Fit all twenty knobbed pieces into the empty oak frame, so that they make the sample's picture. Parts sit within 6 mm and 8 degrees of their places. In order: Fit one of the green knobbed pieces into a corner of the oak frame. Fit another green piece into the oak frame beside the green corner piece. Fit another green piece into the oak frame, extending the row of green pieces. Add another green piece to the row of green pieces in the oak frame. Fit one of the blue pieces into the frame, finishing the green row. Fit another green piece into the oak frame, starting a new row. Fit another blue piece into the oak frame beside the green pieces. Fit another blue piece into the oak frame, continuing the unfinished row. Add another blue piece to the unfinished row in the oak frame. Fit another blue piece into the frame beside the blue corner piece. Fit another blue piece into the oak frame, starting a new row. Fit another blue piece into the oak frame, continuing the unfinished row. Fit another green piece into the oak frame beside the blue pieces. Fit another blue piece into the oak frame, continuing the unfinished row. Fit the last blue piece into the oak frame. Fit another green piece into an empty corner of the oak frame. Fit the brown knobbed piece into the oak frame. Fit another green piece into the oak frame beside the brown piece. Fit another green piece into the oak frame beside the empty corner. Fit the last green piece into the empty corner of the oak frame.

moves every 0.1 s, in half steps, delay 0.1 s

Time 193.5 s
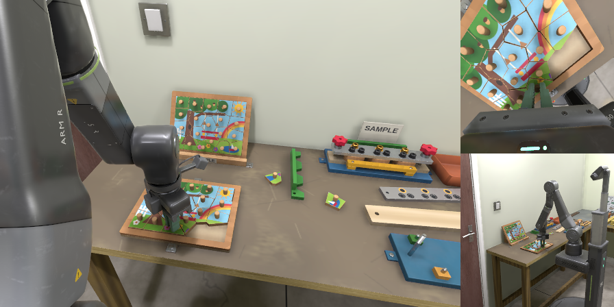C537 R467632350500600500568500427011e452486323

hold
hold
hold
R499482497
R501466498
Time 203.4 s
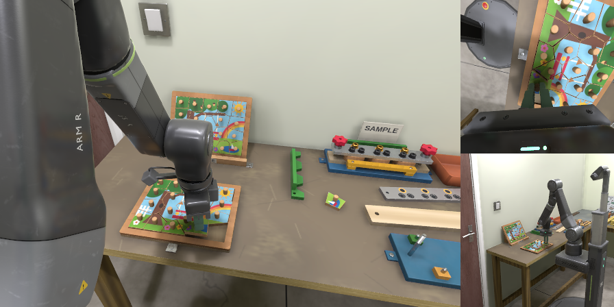C537 R483628349500600500482500598011e462484319

R501504498
R501508498
R499512497
R498514499
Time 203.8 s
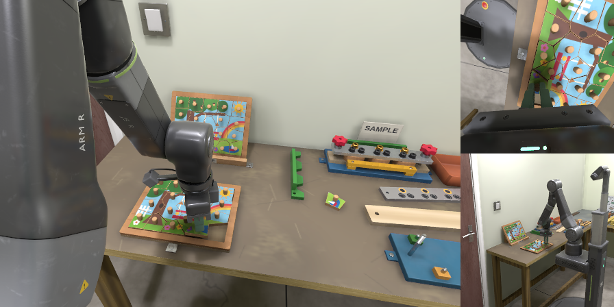C537 R483629349500600500482500598011e462485320

R498512499
R496506498
hold
hold
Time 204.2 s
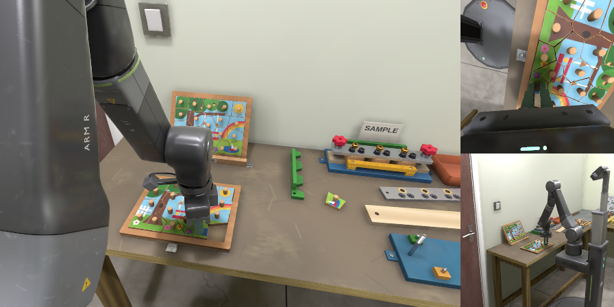C537 R482631349500600500482500598011e462486323

hold
hold
R501500498
hold
R501500498
hold
hold
R500500500500500500513
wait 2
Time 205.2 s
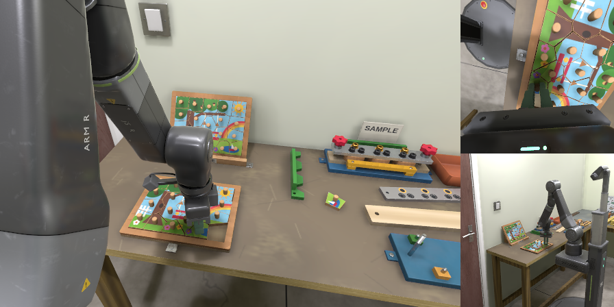C537 R483631349500600500482500598011e462486323

hold
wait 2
R501482498
R501468498
R509466500
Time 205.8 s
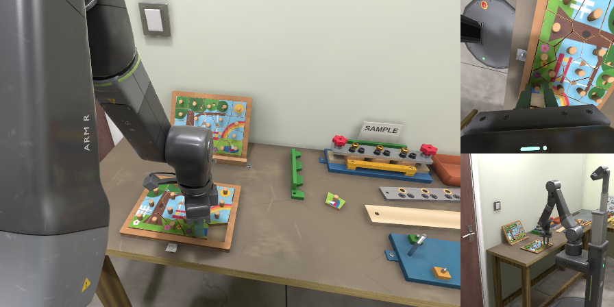C537 R483630349500600500482500598024e462485322

R520474504
R539484512
R559494517
R579500522
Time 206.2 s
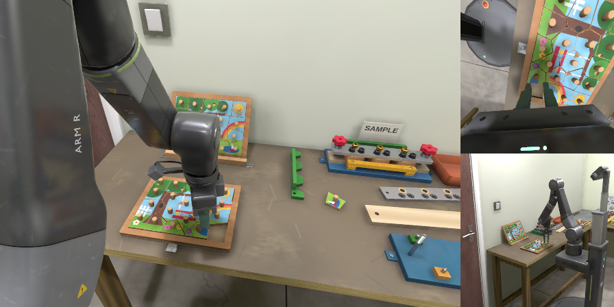C537 R487625350500600500482500598024e464483317

R591500525
R596498528
R598498529
R599500527
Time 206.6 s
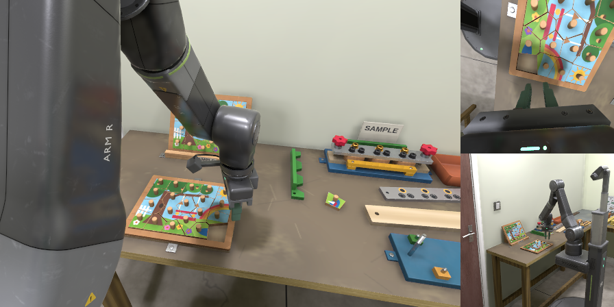C537 R506625356500600500482500598024e474486320

R599500527
R599498527
R598498529
R596498528
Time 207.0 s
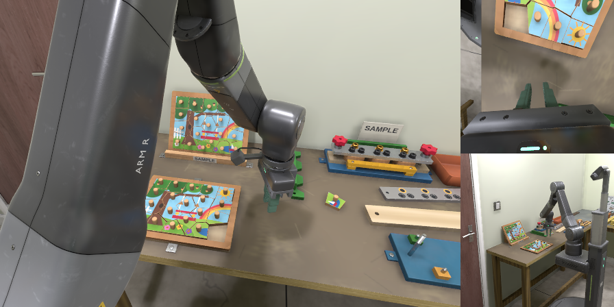C537 R528625362499600499482500598024e487492324

R596498528
R597498526
R597498526
R594498527
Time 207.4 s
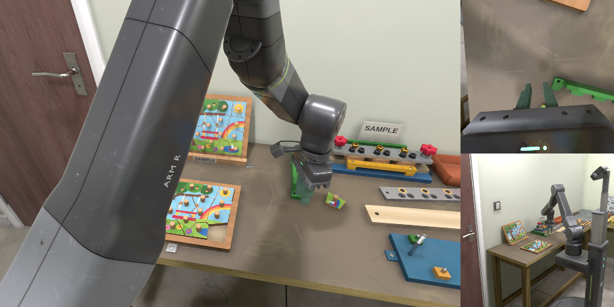C537 R547625368499600499482500598024e498500328

R588500526501498498500
R573500520
R555502516
R533508511
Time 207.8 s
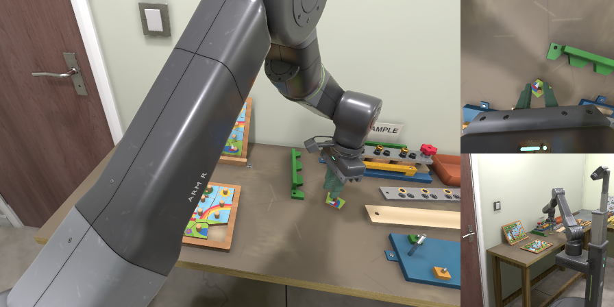C537 R568625375500600499481500598024e509510332

R513514505
R504514502
R499510497
hold
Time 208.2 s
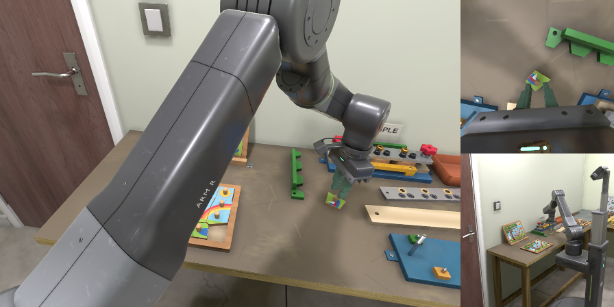C537 R573628376500600500481500598024e512514333

hold
R498498499
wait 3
R496496498
hold
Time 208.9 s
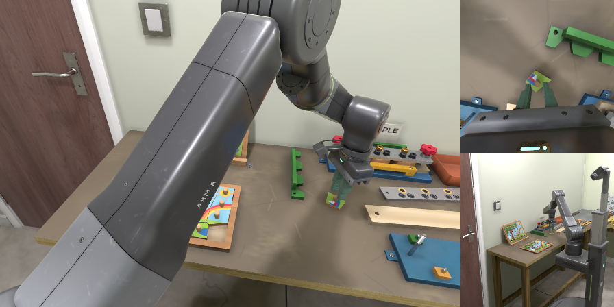C537 R573629376500600500481500598024e512514333

hold
hold
R497510501
R497522501
R498524499
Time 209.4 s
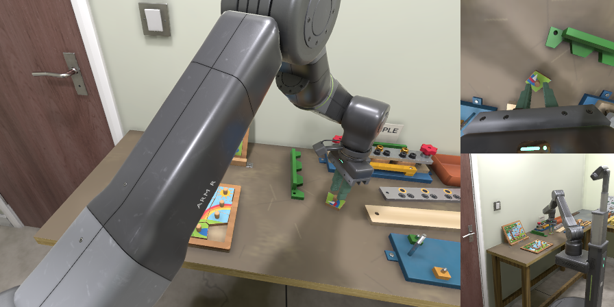C537 R573629376500600500481500598024e512515334

R496518498
R496510498
hold
hold
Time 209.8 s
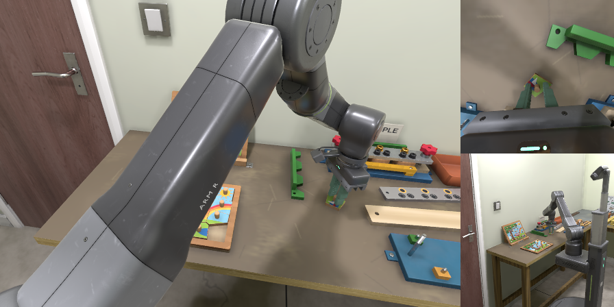C537 R573634376500600500481500598024e513517335

R498496499500500500477
hold
hold
hold
hold
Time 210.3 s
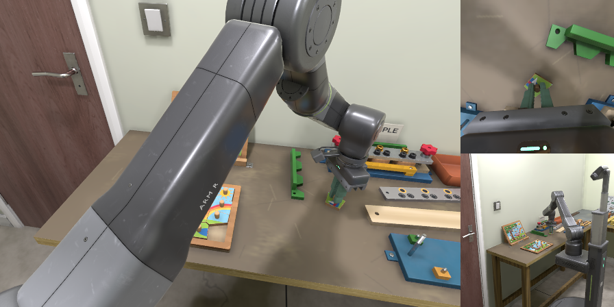C537 R573634376500600500481500598011e513517335

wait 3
R499478497
R496456498500502500500
R488442496502510501500
R477442492500516500500
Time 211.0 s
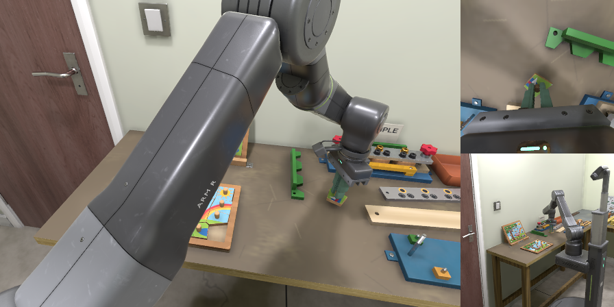C537 R573628376500600500483500598011e512514334

R457452484500520500500
R437468478500524500500
R420484471500526500500
R409494467500526500500
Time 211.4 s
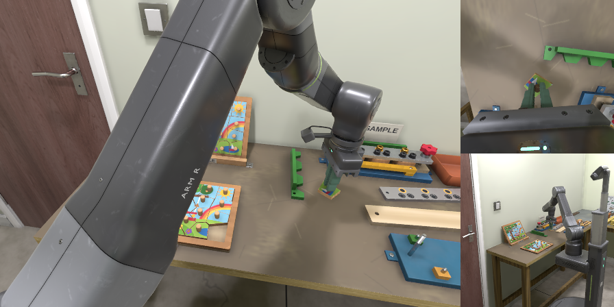C537 R562619373500600500499500600011e505505329

R401498466500526500500
R401498466500524500500
R401498466499524502500
R401498466499526502500
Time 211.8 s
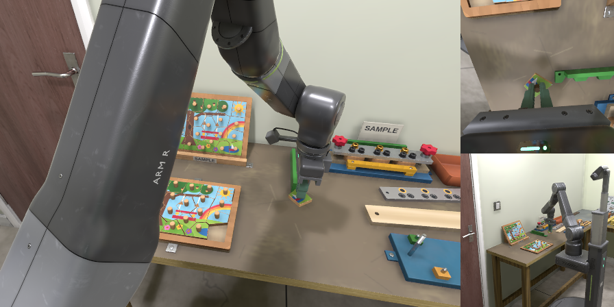C537 R541619365500600500518500598011e493495324

R402498464500526500500
R402498464500524500500
R401498466499524502500
R401498466499526502500
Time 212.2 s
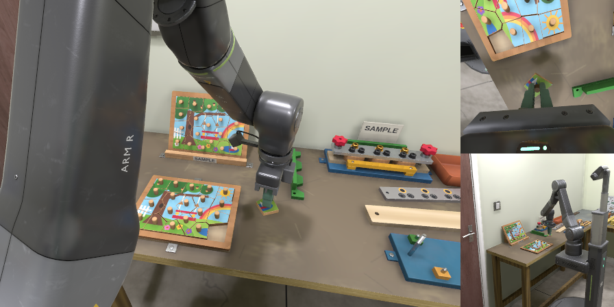C537 R520619358500600500536500593011e482487319

R403500465500526500500
R409502467502524501500
R424512473501524503500
R441522478499526502500
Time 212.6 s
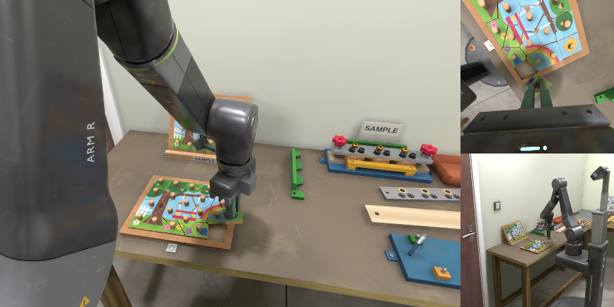C537 R502619351501600500551499586011e470482313

R464532488500526500500
R480534494500524500500
R493528496500516500500
R499518497500510500500
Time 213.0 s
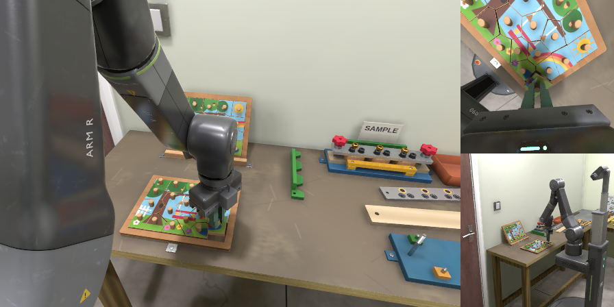C537 R493626348500600500568500573011e467483317

hold
hold
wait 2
R500500500
hold
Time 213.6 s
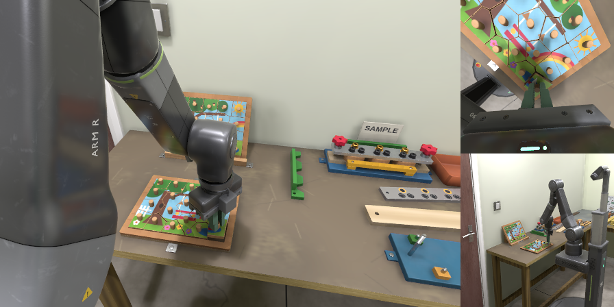C537 R493628348500600500570500571011e468485319

hold
R501500498
hold
hold
R498502499
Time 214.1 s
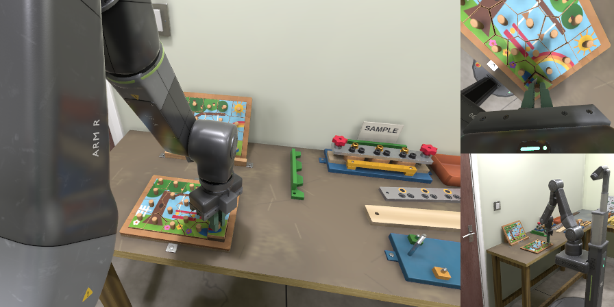C537 R494628348500600500570500572011e468485320

R498506499500502500500
R501510498
R501512498
R498512499
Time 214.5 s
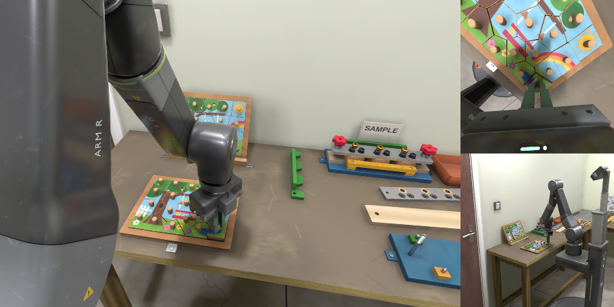C537 R494629348500600500571500571011e469486321

R498510499
hold
hold
R498500499500500500513
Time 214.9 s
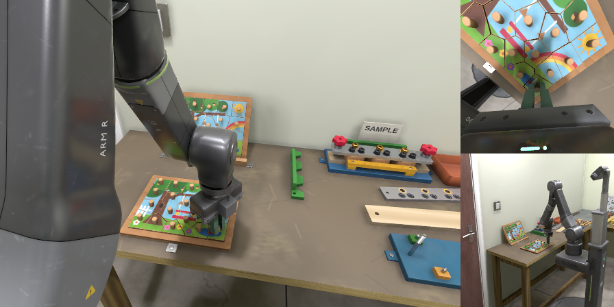C537 R493632348500600500570500571011e469487323

hold
hold
hold
hold
hold
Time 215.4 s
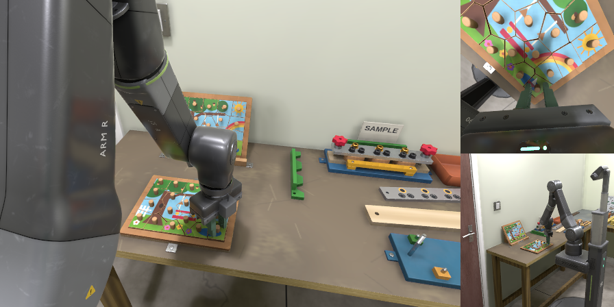C537 R493632348500600500571500571024e469487323

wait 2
R501484498
R499468497
R498454492
R498446487500500500522
R497442476
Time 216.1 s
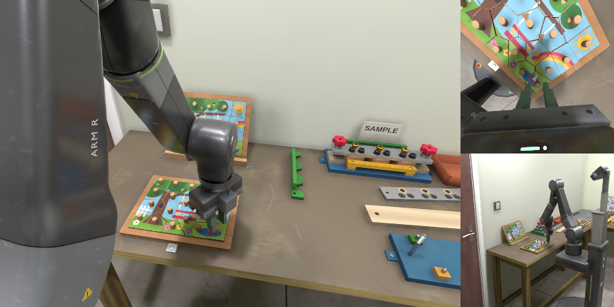C537 R493626348500600500571500571024e468484317

R494442465500500500540
R492446460500500500540
R494450460500500500540
R495464470500500500540
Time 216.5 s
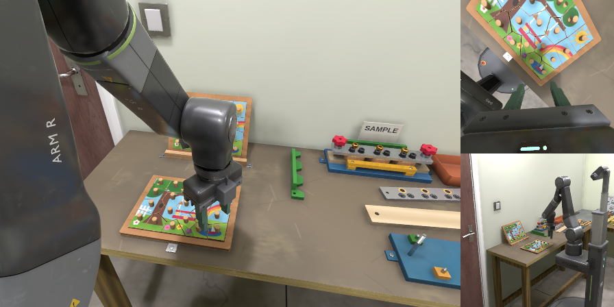C537 R492614341500600500571500571063e463477301

R496478482500500500540
R499490493500500500540
R501496498500500500532
hold
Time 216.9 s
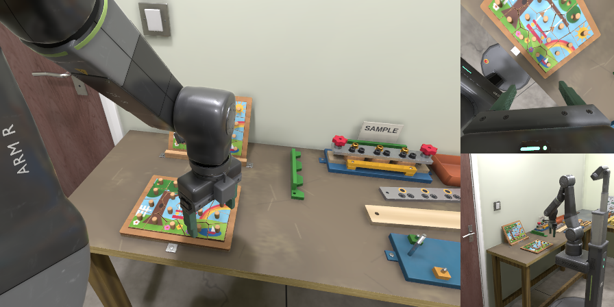C537 R492608337500600500571500571100e461474292

hold
hold
hold
hold
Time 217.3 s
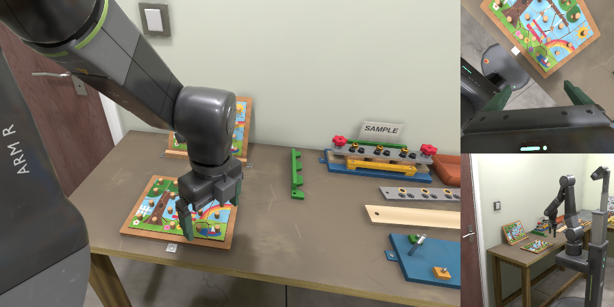C537 R492608337500600500571500571110e461474292

hold
hold
hold
hold
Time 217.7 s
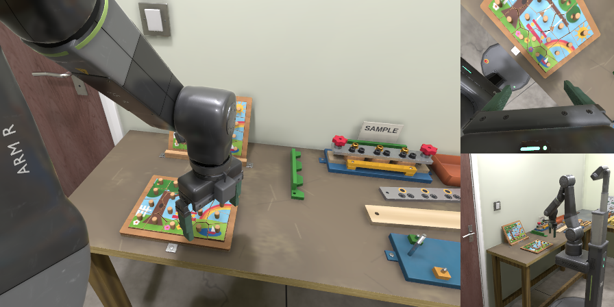C537 R492608337500600500571500571110e461474292

done
